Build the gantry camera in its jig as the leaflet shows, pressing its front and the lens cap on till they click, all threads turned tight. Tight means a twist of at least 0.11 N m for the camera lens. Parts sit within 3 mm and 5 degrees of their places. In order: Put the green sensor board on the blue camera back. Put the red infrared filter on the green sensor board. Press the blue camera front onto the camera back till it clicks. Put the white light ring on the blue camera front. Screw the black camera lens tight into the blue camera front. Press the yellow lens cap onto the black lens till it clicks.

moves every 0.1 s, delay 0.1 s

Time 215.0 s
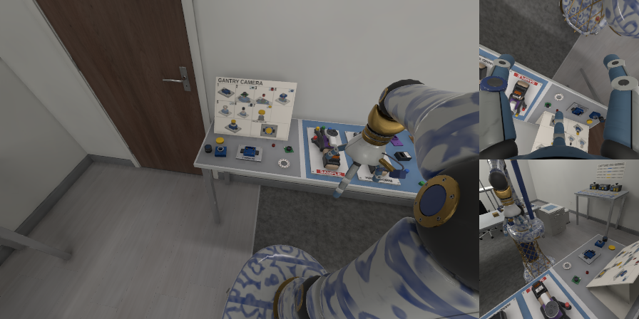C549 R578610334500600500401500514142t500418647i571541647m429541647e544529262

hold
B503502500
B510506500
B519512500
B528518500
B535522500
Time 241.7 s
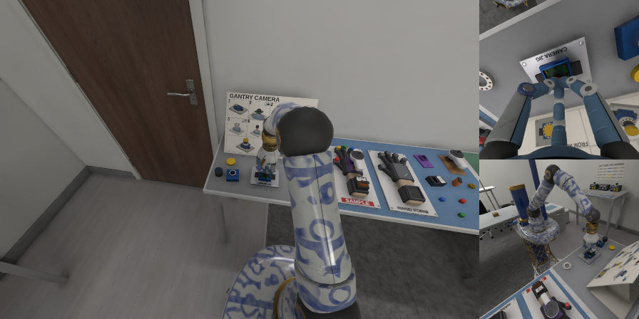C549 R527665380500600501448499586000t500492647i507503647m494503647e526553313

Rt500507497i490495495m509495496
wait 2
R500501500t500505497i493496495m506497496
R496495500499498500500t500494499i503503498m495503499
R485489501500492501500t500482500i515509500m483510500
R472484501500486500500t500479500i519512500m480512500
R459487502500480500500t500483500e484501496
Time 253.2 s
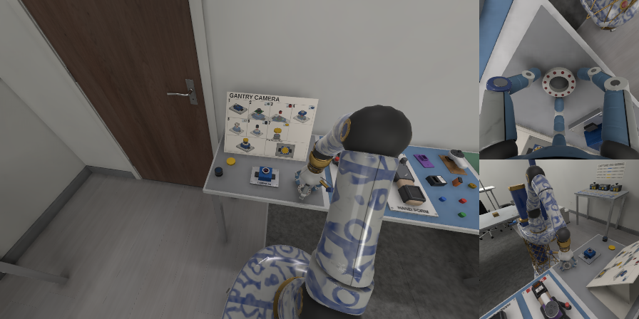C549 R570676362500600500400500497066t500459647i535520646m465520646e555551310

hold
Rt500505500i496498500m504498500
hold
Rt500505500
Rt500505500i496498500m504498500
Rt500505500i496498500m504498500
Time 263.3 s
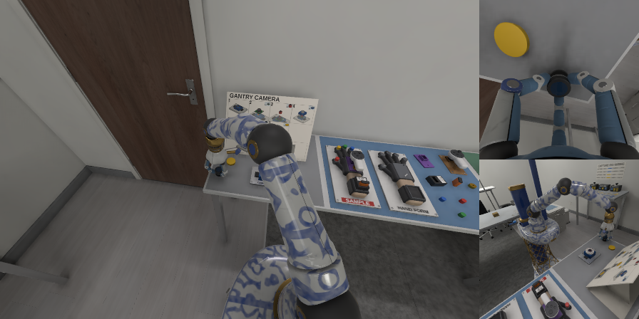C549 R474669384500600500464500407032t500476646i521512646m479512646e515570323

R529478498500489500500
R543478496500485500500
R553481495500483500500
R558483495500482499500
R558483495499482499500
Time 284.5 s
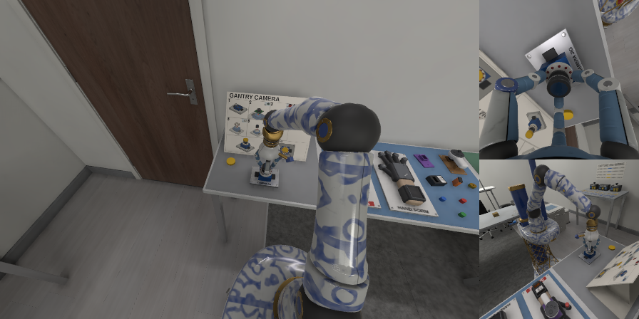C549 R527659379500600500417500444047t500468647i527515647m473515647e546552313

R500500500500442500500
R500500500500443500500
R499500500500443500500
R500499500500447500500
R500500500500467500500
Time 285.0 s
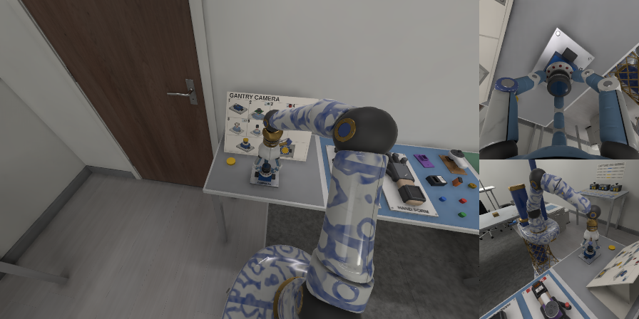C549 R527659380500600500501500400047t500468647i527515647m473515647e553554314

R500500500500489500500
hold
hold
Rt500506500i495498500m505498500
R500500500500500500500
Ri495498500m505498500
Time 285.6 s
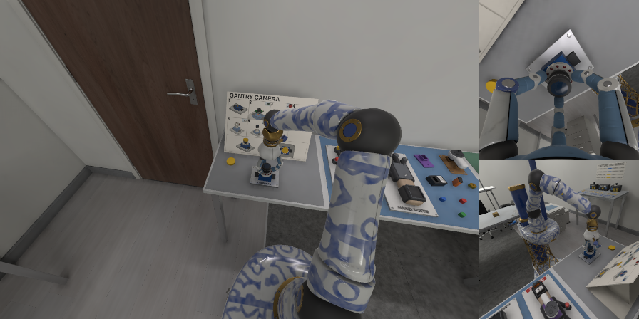C549 R527659380500600500520500402043t500471647i526515647m474515647e556555314

Rt500506500i495497500m505497500
Rt500506500i495497500m504497500
Rt500501500i500499500m505497500
Rt500505498i493496497m506496497
Rt500510495i487492493m512493494
Ri486492494
hold
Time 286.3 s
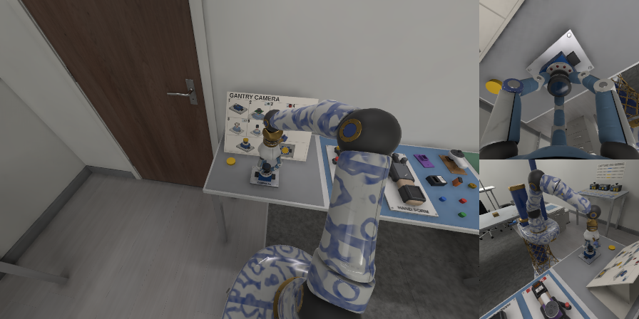C549 R527659380500600500521500402033t500476647i522513647m480512647e556555314

R500499499500512500500i488493495
R500499499500534500500
R500499500500549500500
R500499500500553500500t500512496i486493494m512493494
R500499499500553500500t500513495i484492493m514492493
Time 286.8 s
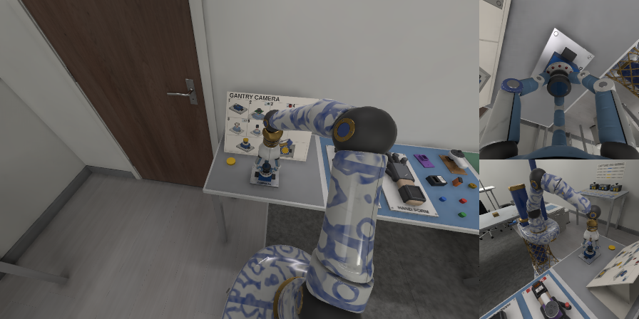C549 R527659380500600500476500403033t500475647i522512647m480512646e552554314

R501499499500554500500t500514494i483491492m515491492e482494497
R501499499500554500500
R500499499500554500500m516491492
R500499499500553500500
R500499499500553500500
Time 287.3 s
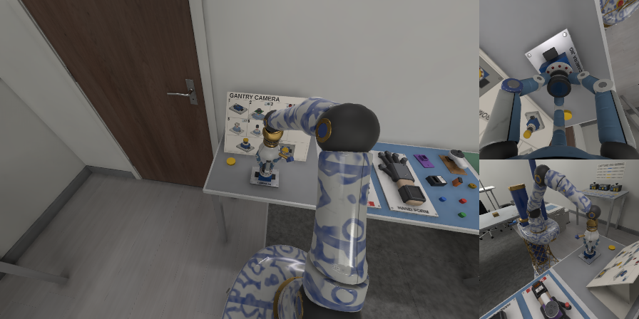C549 R527659380500600500404500471032t500476646i521512646m479512646e543551312

R501499499500553500500
R501499499500554500500
R500499499500554500500
R500499499500553500500
R501499499500553500500
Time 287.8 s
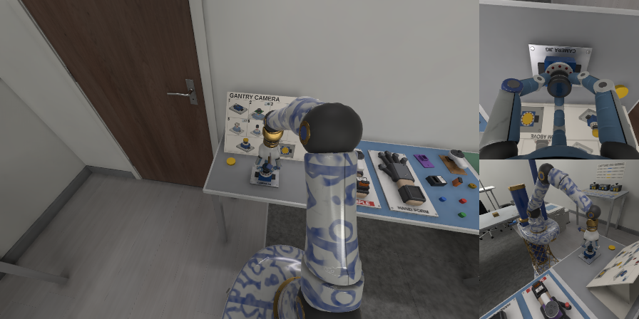C549 R527659380500600500433500574032t500476646i521513646m479512646e534551311

R501499499500553500500
R501499500500554500500
R501499500500554500500
R501499499500553500500
R501499499500553500500
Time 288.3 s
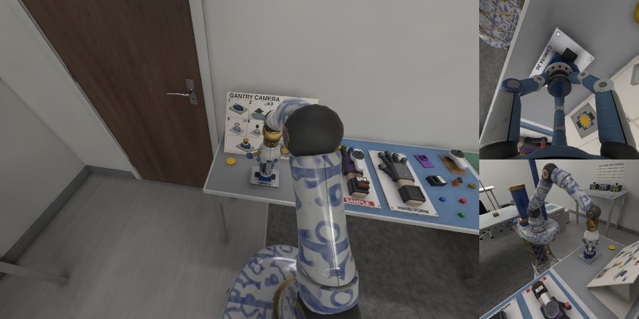C549 R527659380500600500519500598032t500476646i522512647m480512646e528551311

R501499500500554500500
R501499500500554500500
R501499500500553500500e482504499
R502499500500553500500
R502499500500547500500
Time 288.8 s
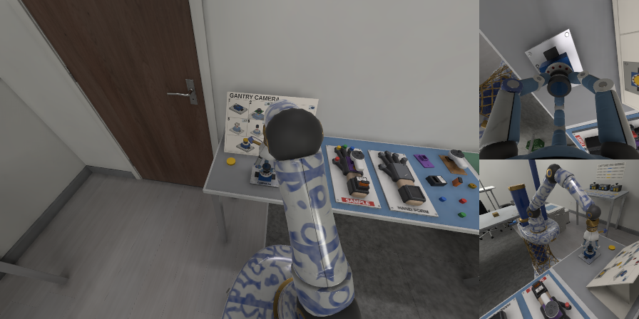C549 R527659380500600500597500525032t500476646i522512646m480512646e518554311

R502499500500537500500
R501499500500530499500
R502499500500527499500
R502499500500527500500
R502499500500527500500m514489492
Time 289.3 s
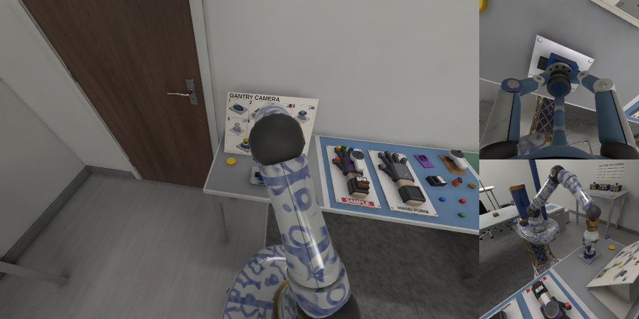C549 R527659380500600500594500466032t500475646i522511646m480512646e514555310

R502499500500527500500
R502499500500528500500i482494492
R503499500500523499500
R501500500500496500500i481497492m512485492
Ri482499494m512483492
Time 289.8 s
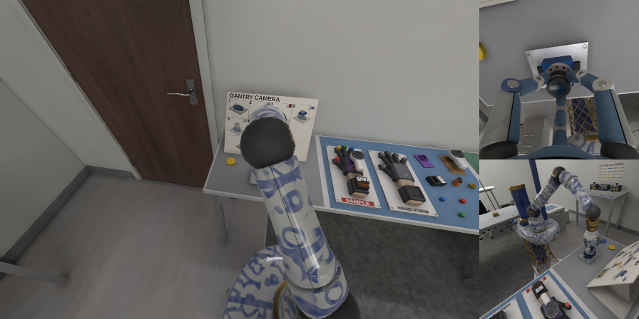C549 R527659380500600500568500426032t500475646i521508646m481515646e511556310

hold
hold
hold
R499500498500507500500
R499500498500512499500m514483491
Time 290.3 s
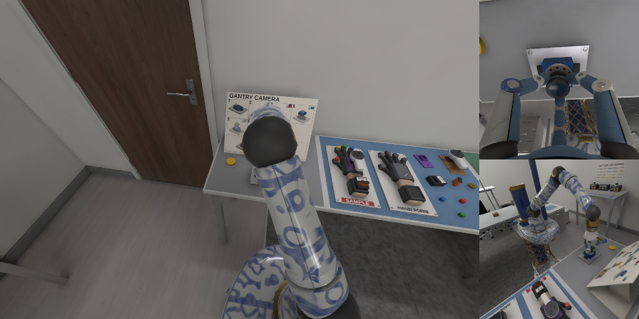C549 R527659380499600500574501433032t500475646i520510646m479514646e511556310

R499500499500509499500
Ri483500493m512481491
R500500499
hold
Rt500511496i488497495m512490494
Rt500504499i495500499m504496499
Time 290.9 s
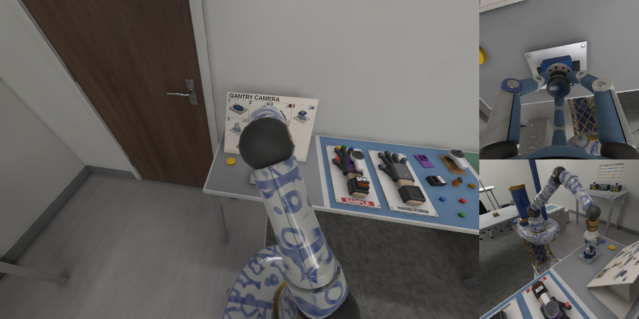C549 R527659380500600500566500425033t500475647i522509646m479513647e510557310

Rt500499500i500500501m500501500
Rt500499500i501501500m499501500
Rt500498500i501501500m498501500
Rt500498500i501501500m498501500
Rt500495500i505504500m495502500
Ri504505500
Rt500497500
Ri501503500
Rm499500500
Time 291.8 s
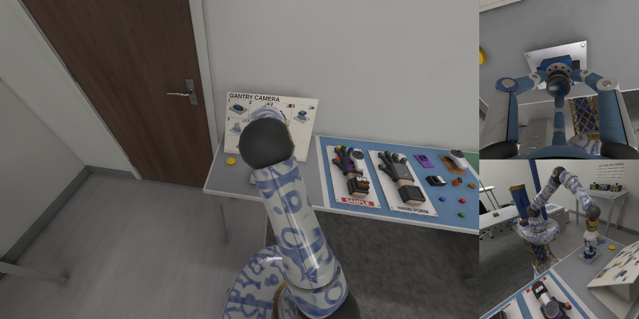C549 R527659380500600500565500424046t500468647i527514647m474516647e510557310

hold
hold
R500494500t500496500i504503500m496502500
R499487501500499500500
R493477504500496500500
R484473509499493500500
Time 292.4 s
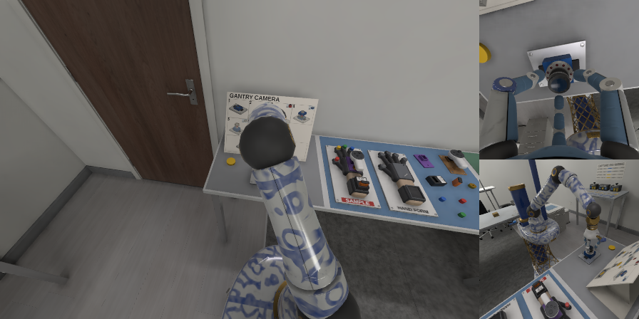C549 R525654380500600500568500426054t500465647i531518647m470517647e510555308

R469487518499488500500
R457504527500484500500
R452515530500483500500
R452518529501482501500
R453520529501482501500
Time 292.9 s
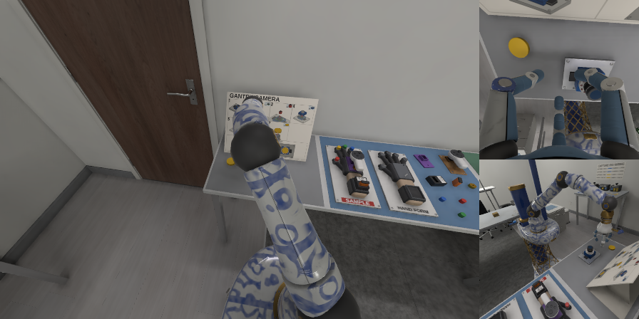C549 R505654392501600499584499446056t500464647i531518647m469518647e506563314

R454521528501484501500
R463523522501488501500
R475523515501491501500
R486518509
R495513504
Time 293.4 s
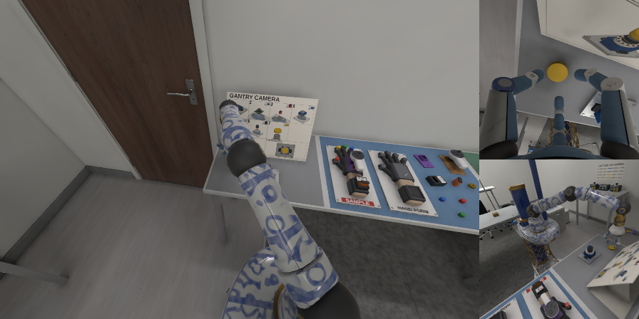C549 R485666403500600500595500468056t500464647i531518647m469518647e502586325

R500507501
R501502500500500500500
hold
hold
hold
R501504498
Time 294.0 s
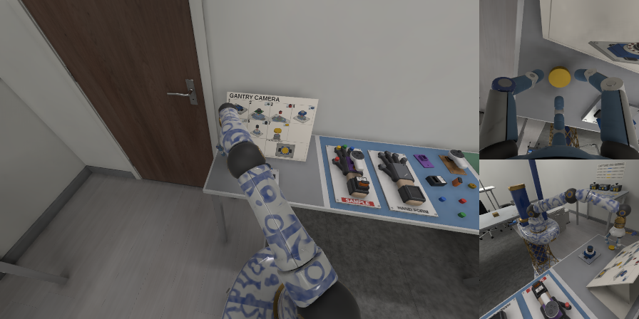C549 R485668403500600500595500468056t500464647i531518647m469518647e502587326

R501509496
R501513497
R501515499
R500512500
R500508499
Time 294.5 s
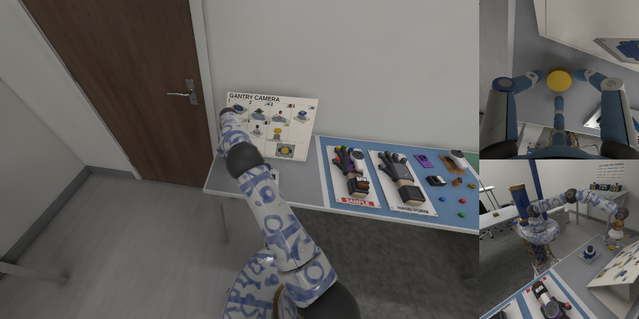C549 R486674402500600500595500468056t500464647i531518647m469518647e502589326

R500504499
hold
hold
Rt500506500i495497500m504497500
hold
Rt500506500m504498500
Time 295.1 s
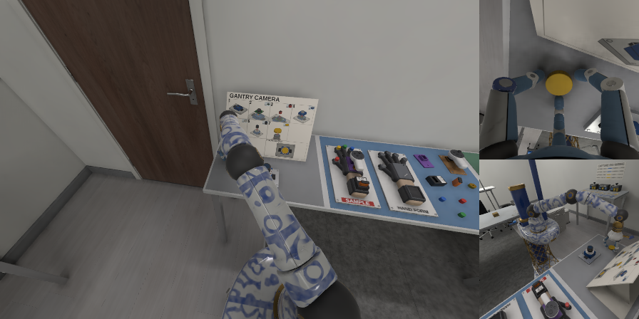C549 R486676402500600500595500468050t500468647i530517647m471516647e501589326

Rt500506500i495497500m505498500
Rt500506500i495497500m505498500
Rt500506500i495497500
Rt500501500i494497500m500499500
Rt500510495i486492494m513492494
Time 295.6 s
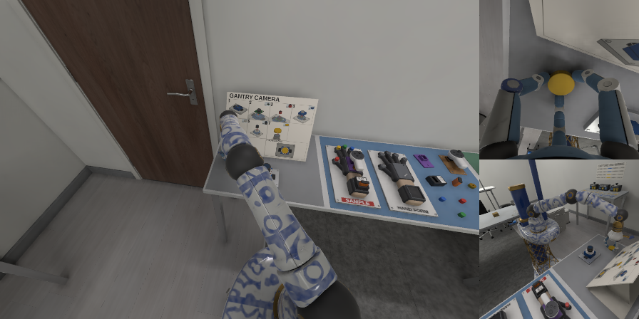C549 R486676402500600500595500468042t500474647i528516648m475515647e501589326

Rt500521490i473484486m525485486
Rt500529484i465480477m535480477
R500498500t500527486m533481479
R501493499
R507485496
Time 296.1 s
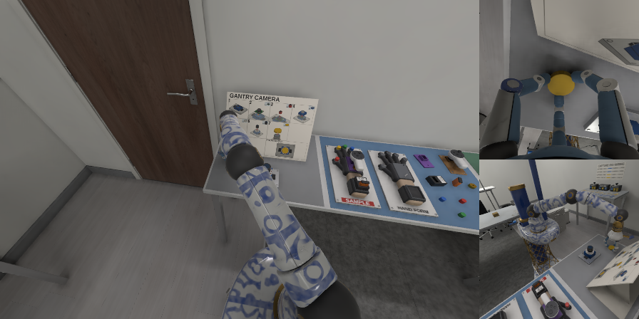C549 R486675402500600500595500468037t500476646i525515646m477513646e501589326

R516477491
R526472485
R536473479e506460482
R543474475e509460480
R545474474
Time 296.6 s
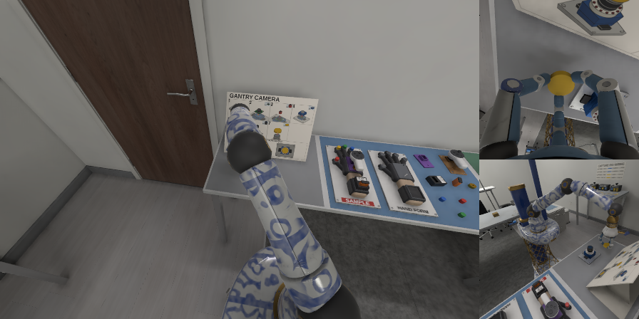C549 R499662395500600500595501468037t500476646i525515646m477513646e504573319

R546475474
R545476474
R541481477
R534491481
R522501488m533483479
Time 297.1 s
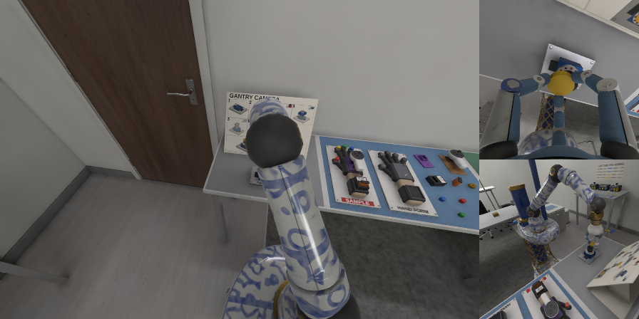C549 R524650381499600501595501467037t500476646i525515646m477513646e514552308

R510507495
R503507498i467479478
R501503500
hold
R500500500
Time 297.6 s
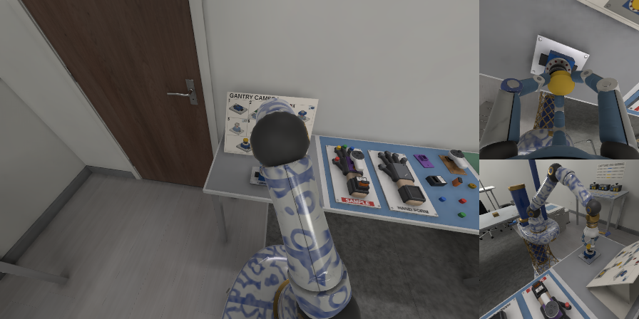C549 R527653379500600500594500467037t500476646i526514646m477514646e515552308

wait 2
R498500500500499500500
R497500500
R497500500
R497500499
hold
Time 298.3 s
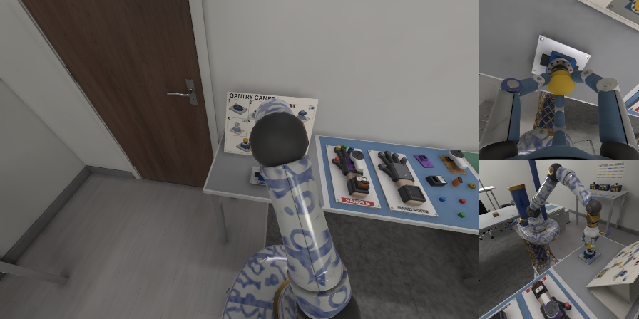C549 R526653379500600500595500468037t500476646i526514646m477514646e514552308

R500501500i466481479
R500503500
R500505500
R500505500
R500505500
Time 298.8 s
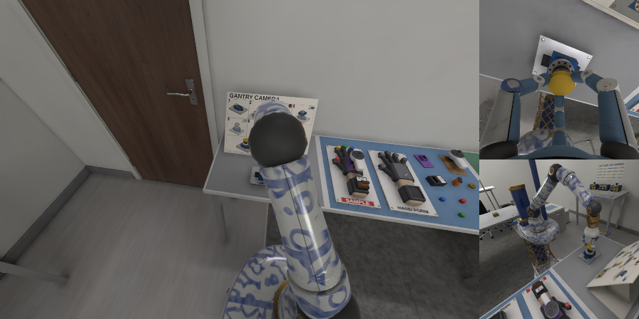C549 R526655379500600500595500468037t500476646i526515646m477514646e514553308

R500507500
R500508499
R500509499
R500511500
R500511499m531482481
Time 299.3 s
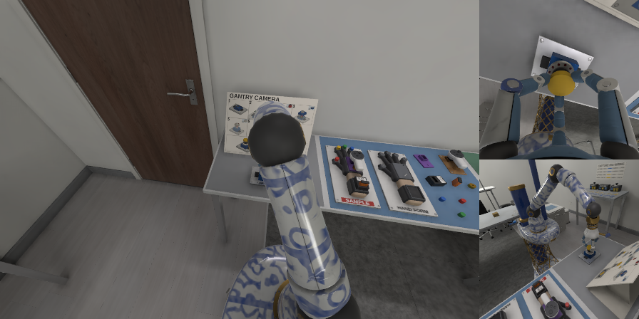C549 R526657380500600501595500468037t500476646i526515646m477513645e514554309

hold
hold
R500502499
R501498499
R501498499
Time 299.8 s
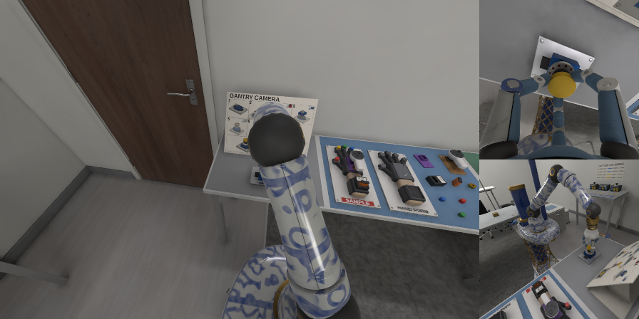C549 R526657379500600501595500468036t500477645i527514646m477512645e514554309

hold
hold
R500499500500500500500
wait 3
R500500500
hold
hold
Ri466481479m533484480
Rt500518492i475486488m524488488
Rt500505498i492495498m508496498
Rt500499500i500500501m499500500
Rt500499500i501500500m499500500
Rt500499500i501501500m499501500
Rt500498499i501501499m499501499
Ri502501499m498501499
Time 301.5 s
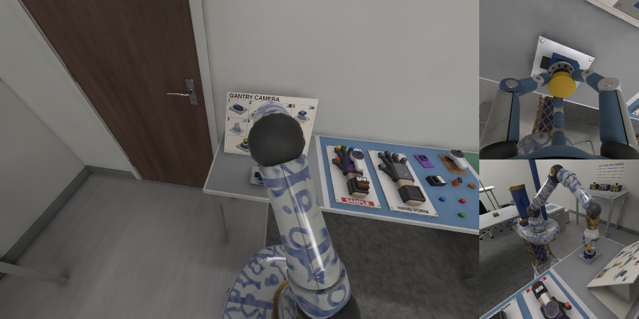C549 R525657380500600500595500468043t500474645i529516647m474513645e514554309

Rt500498499
Rt500499500
Rt500496501i499500500m500501501
Ri498500500m500501501
Rt500496501m499502501
hold
R500498500t500494501i503502501m496503501
R500492499t500489501i507505501m491506501
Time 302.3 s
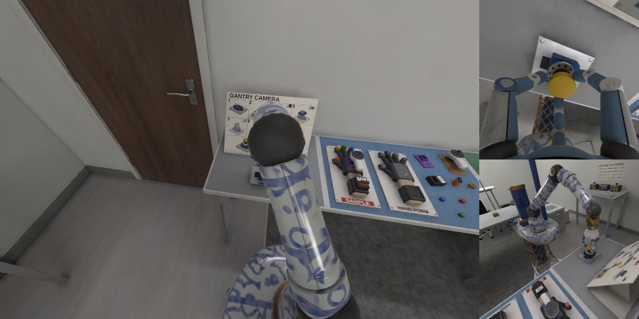C549 R526657380500600500595500468048t500469646i529516646m472516646e514554309

R501482499t500485500i512507500m487508500
R501468497t500483500i515509500m485509500
R501457494
R501453490m493504500
R501455487499500500500
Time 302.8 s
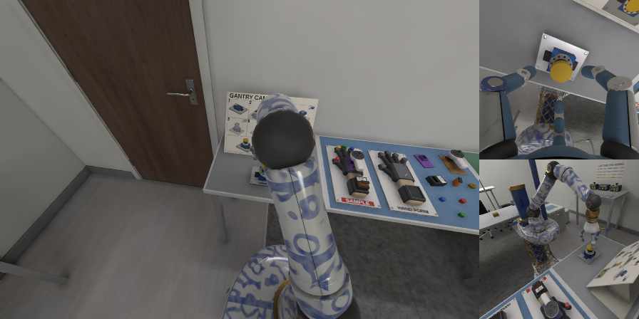C549 R526641377500600501595500468086t500449646i544526647m456525647e516546301

R502467489
R501481493
R500492497
hold
hold
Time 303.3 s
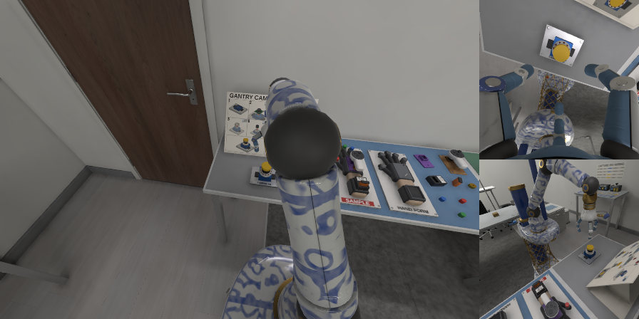C549 R526628373500600500595500468089t500448646i546527647m454526647e519542295

hold
hold
hold
hold
hold
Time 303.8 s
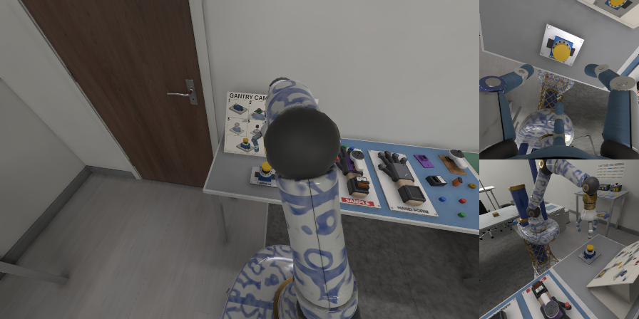C549 R526628373500600500595500468089t500448646i546527647m454526647e518542295

hold
hold
hold
hold
hold
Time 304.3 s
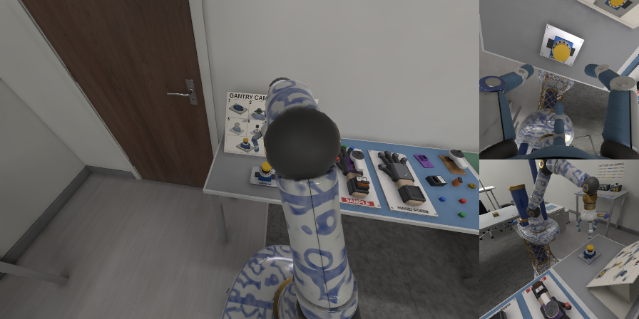C549 R526628373500600500595500468089t500448646i546527647m454526647e518542295

done
